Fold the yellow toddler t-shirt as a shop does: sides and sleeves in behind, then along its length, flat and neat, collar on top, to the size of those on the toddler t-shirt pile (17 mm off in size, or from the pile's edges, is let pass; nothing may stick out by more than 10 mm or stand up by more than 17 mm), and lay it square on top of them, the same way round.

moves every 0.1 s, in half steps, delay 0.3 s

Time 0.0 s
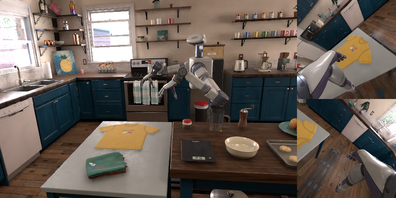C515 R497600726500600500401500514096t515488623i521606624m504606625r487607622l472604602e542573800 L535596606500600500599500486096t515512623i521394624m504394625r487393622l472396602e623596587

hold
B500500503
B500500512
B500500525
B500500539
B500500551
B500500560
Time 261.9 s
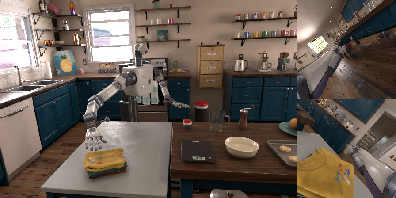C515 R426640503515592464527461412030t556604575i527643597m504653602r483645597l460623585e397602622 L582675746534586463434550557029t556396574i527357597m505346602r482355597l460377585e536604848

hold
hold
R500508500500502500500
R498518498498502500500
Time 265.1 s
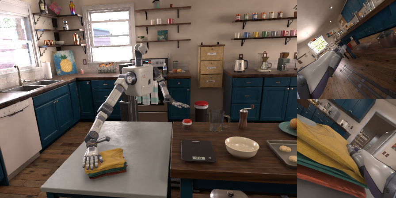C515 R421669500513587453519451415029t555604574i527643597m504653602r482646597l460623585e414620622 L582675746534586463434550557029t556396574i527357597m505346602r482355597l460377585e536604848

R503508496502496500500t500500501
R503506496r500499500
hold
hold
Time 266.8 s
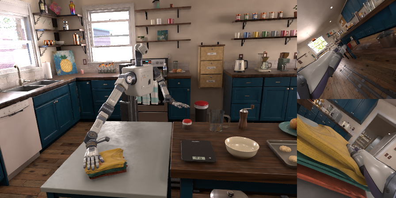C515 R421669499515587453522451416029t556604574i527643597m504653602r482646597l460623585e417620619 L582675746534586463434550557029t556396574i527357597m505346602r482355597l460377585e536604848

R500502498
R500496498
R500486500t501500500
R500476500
R500470500
R502466500
R502464500
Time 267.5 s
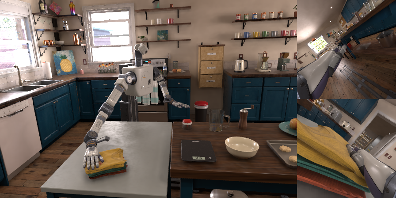C515 R421668499514587454522451415030t555603575i527643597m504653602r482647596l460623585e415619620 L582675746534587463434550557029t556396574i527357597m505346602r482355597l460377585e536604848

R500462500502500500500e467474502
R500462502504500501500e465466502
R499456504506500501500
R501454506508500503500
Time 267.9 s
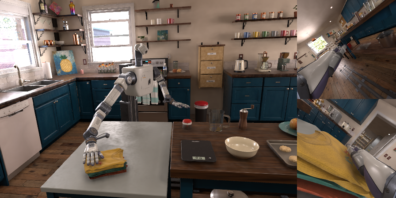C515 R422662499514587453522451415030t556603575i527643597m504653602r482647596l460623585e410617621 L582675746534587463434550557029t556396574i527357597m505346602r482355597l460377585e536604848

R501452506509500504500
R501454506509500504500
R501454506509500504500
R501458506509500504500
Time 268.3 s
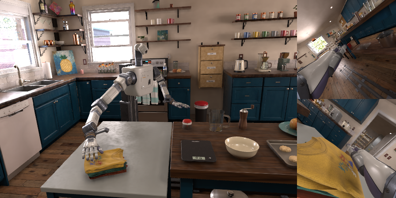C515 R421653500513589457523455414030t556603575i527643597m504653602r482647596l460623585e403610622 L582675746534587463434550557029t556396574i527357597m505346602r482355597l460377585e536604848

R499460506509500504500
R499468504508500501500
R500472502506500501500
R502484502504500501500
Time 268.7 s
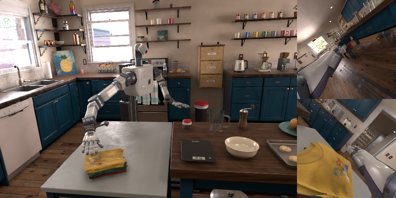C515 R421645501510592462524460411030t556603575i527643597m504653602r482647596l460623585e398602621 L582675746534587463434550557029t556396574i527357597m505346602r482355597l460377585e536604848

hold
hold
hold
R496494499502504498500
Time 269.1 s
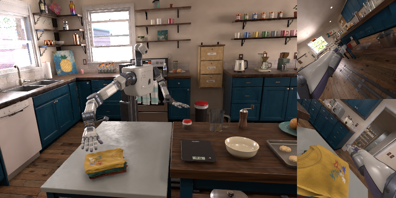C515 R421639502509594467524465409030t556603575i527643597m504653602r482647596l460623585e397598620 L582675746534587463434550557029t556396574i527357597m505346602r482355597l460377585e536604848

R490488500504506499500
R486480501507510497500
R483476503509512496500
R481472503511516494500
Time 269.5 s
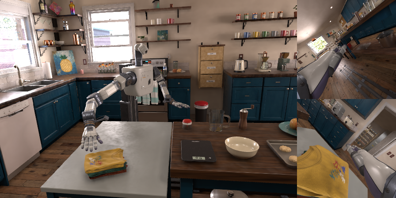C515 R421639502509594467523466409030t556603575i527643597m504653602r482647596l460623585e397598620 L582675746534587463434550557029t556396574i527357597m505346602r482355597l460377585e536604848

R479468502511516494500
R477464502514518492500
R477462504514518492500
R475464504516518493500
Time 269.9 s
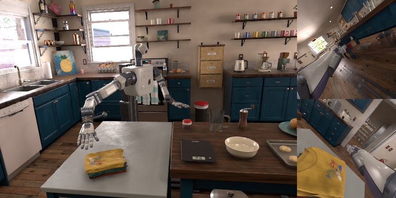C515 R418634503510595472515471406030t556603575i527643597m504653602r482647596l460623585e396595620 L582675746534586463434550557029t556396574i527357597m505346602r482355597l460377585e536604848

R475464504513518494500
R475464502513518494500
R477466502513518494500
R479470502511516494500
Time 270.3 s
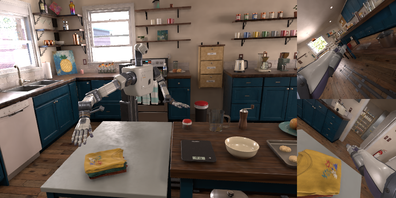C515 R413626504512597481500481402030t556603575i527643597m504653602r482647596l460623585e396591619 L582675746534586463434550557029t556396574i527357597m505346602r482355597l460377585e536604848

R481474503509514494500
R484478501509512496500
R488482500507508497500
R494490501504504499500
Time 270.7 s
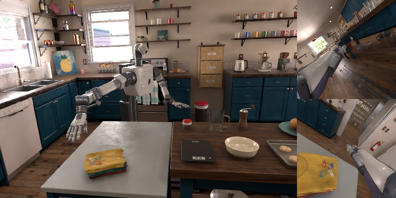C515 R409620505514598487488489401030t556603575i527643597m504653602r482647596l460623585e397587617 L582675746534587463434550557029t556396574i527357597m505346602r482355597l460377585e536604848

hold
hold
hold
R502506511
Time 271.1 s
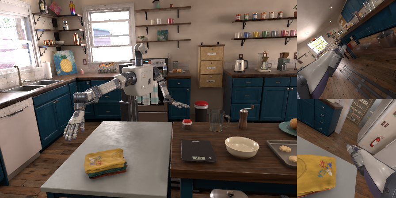C515 R407617505516598490483493402030t556603575i527643597m504653602r482647596l460623585e398584615 L582675746534587463434550557029t556396574i527357597m505346602r482355597l460377585e536604848

R500508524498500502500
R497510540495498503500e471550537
R495510548493498503500
R494514556495496505500
R495514562495496505500
